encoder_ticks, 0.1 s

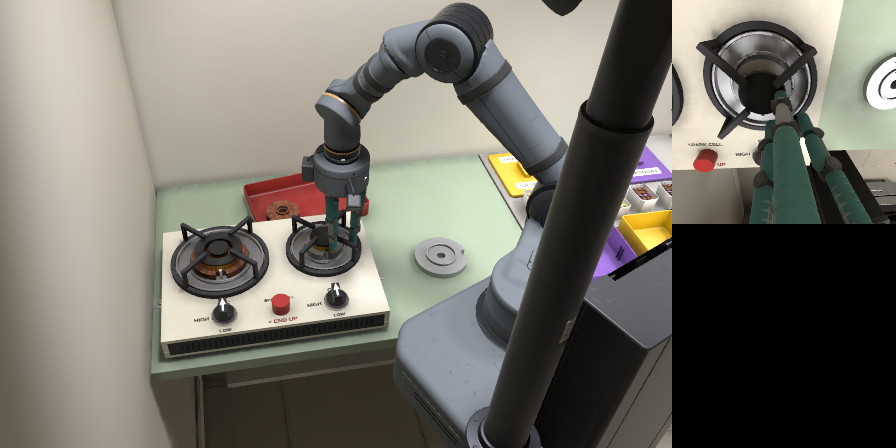R joints 59 -87 40 101 -12 46 -7, 483 47 116, 0 0 -100, 39 -92 0, 34. Torso joints 794. Base. Camera -287 565 987, 62 -41 -67, -54 -84 1
2719,1059,2502,3193,1912,2569,1971,34,794,0,0,2048

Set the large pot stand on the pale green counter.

2715,1063,2486,3194,1906,2587,1967,34,794,0,0,2048
